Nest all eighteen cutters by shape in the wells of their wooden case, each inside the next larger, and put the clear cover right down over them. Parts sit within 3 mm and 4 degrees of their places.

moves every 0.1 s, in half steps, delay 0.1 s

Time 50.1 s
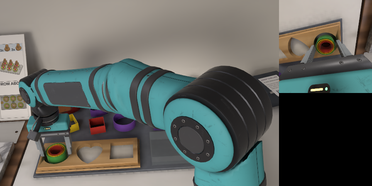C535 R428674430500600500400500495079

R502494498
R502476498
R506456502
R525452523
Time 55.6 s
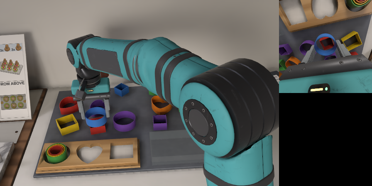C535 R451663454500600501400500495067

R386500380
R395506391
R408514405
R439514435
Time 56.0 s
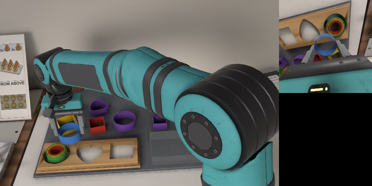C535 R434664436500600501400500495067

R466510462
hold
hold
hold
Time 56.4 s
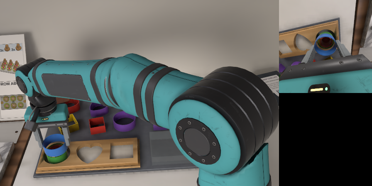C535 R428666430500600500400500495067

hold
R502504498
R502514498
R502530498
R502540498
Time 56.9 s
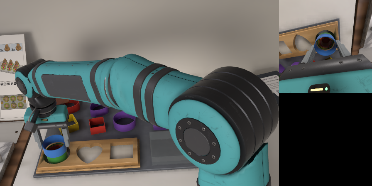C535 R428667430500600500400500495067

R500540498
R500530498
R502516498
R502506498
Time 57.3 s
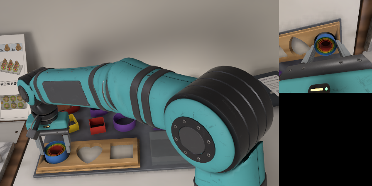C535 R428673430500600500400500495067

hold
hold
R502498500500500500519
hold
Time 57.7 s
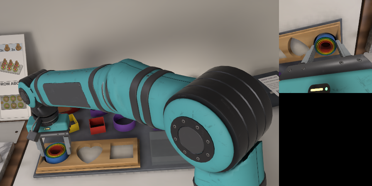C535 R428674430500600500400500495071

hold
hold
R502492498
R502476498
R506456502
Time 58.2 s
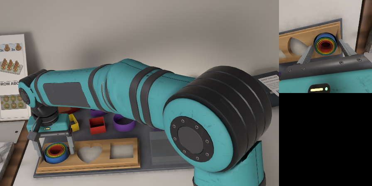C535 R428674430500600500400500495086

R531454522
R564464545
R601478571
R626488591
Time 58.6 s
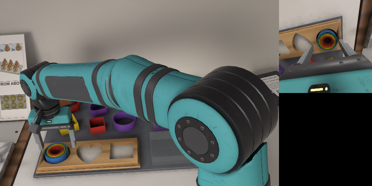C535 R433668434500600500400500495086

R641494601
R649498606
R651498608
R649500608
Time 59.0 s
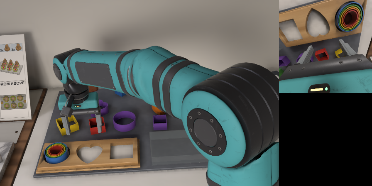C535 R453667449499600500400499495086

R637508599
R620518586
R583516558
R548510533
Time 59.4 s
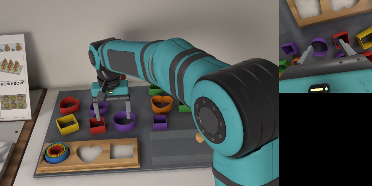C535 R473669464499600500400499495086

hold
hold
hold
hold
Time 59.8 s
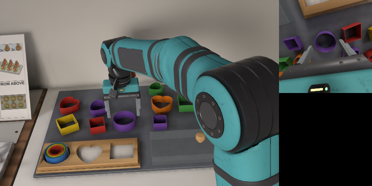C535 R477670467500600500400500495086

R500512498
R500526498
R502532498
R502530498
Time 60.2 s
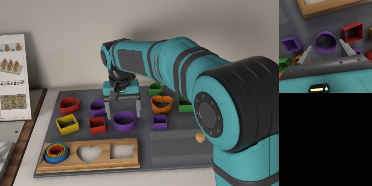C535 R477673467500600500400500495086

R502520498
hold
hold
hold
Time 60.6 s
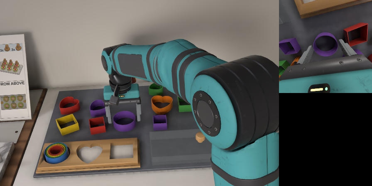C535 R477676467500600500400500495086

hold
R502496500500500500480
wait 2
R502498498
R500478498
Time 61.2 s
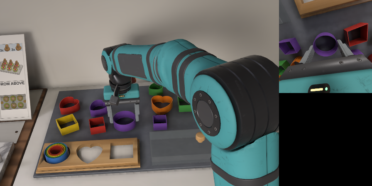C535 R477676467500600500400500495075

R500440498
R492418492500498500500
R477422479500492500500
R450446459500484500500
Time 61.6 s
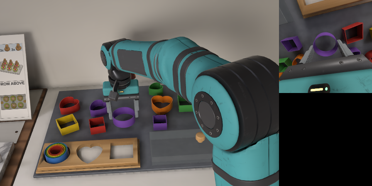C535 R477668466500600500400500495075

R420472437500476500500
R396486421500470500500
R382494410500466500500
R377496406498466502500
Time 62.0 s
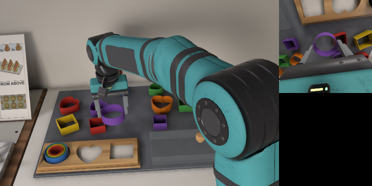C535 R465663458501600500402501482075

R377498403498464502500
R378498403498464501500
R377498404499464502500
R383502407499466502500
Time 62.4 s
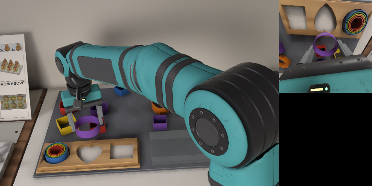C535 R446663443501600500407501464075

R392510416499470502500
R416514434499476502500
R449512460
R477506480
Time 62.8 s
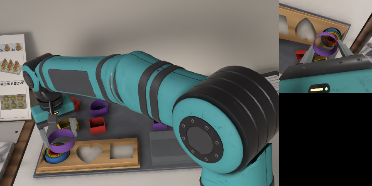C535 R429665431501600500414501449075

hold
hold
hold
hold
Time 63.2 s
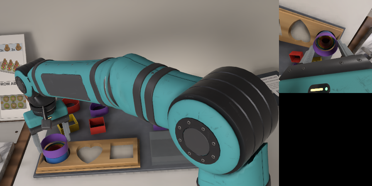C535 R428666430500600500415500448075

R501504498
R503514499
R503530499
R503542499
R501540498
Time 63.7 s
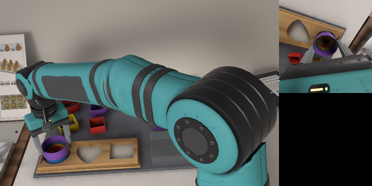C535 R428670430500600500415500448075

R501530498
hold
hold
R501500498
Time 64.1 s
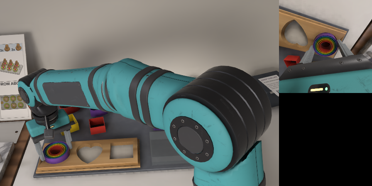C535 R428674430500600500415500448075

hold
hold
R503498499500500500510
R503498499500500500508
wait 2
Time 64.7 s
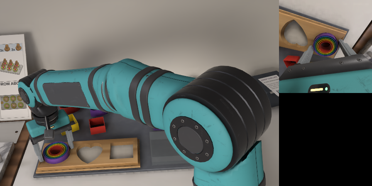C535 R428674430500600500415500448085

R501486498
R501466498
R510454515500490500500
R527458544500470500500
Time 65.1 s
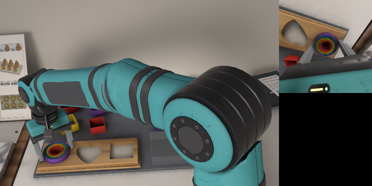C535 R427672430500600500415500448083

R547470581500448500500
R564484613500428500500
R574492632500416500500
R580496643500410500500
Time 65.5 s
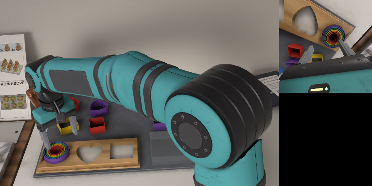C535 R434667442500600500432500427083

R583498647500408500500
R582496647500408500500
R582498647500406500500
R583498647502406499500
